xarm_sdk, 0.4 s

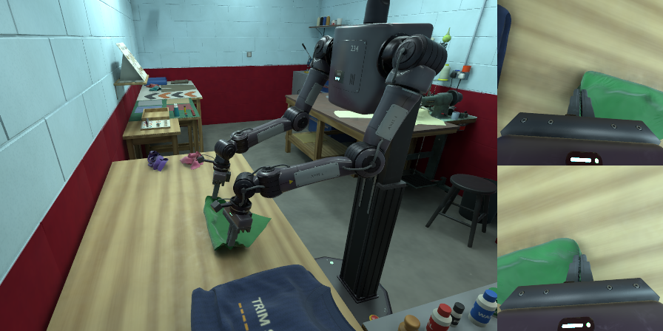R 591 -145 858, 25 1 -97, -19 -98 -6, 2. L 589 154 856, 25 0 -97, 20 -98 5, 2. Base. Camera 730 857 1463, -25 -87 -42, -96 28 0
right.set_servo_cartesian([590.6, -144.7, 858.4, -176.2, -14.0, -12.1])
right.set_gripper_position(16)
left.set_servo_cartesian([589.5, 154.1, 856.3, 177.2, -14.0, 12.4])
left.set_gripper_position(18)
base.move(0.0, 0.0, 0.0)

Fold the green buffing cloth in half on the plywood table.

right.set_servo_cartesian([608.2, -144.3, 831.8, -177.7, -11.8, -9.8])
right.set_gripper_position(0)
left.set_servo_cartesian([605.9, 154.8, 830.9, 177.8, -12.1, 10.6])
left.set_gripper_position(0)
base.move(0.1, -0.1, 0.0)
